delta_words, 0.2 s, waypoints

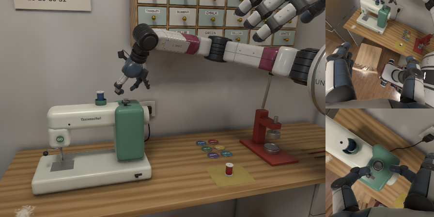R -138 232 959, -34 89 31, 59 -6 81, 40, tips 0 -30 129, 23 101 130, 0 28 131, -23 102 129. L 183 -21 403, -39 68 62, 80 -8 59, 126, tips 0 76 145, 23 -74 147, 0 -74 147, -23 -74 147. Camera 555, 0 30 96, 100 -1 0

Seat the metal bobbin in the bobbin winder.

R right 15 up 35 near 4 tipaway 1 tipleft 1t500500500i500501499m500500500r500500500 L right 0
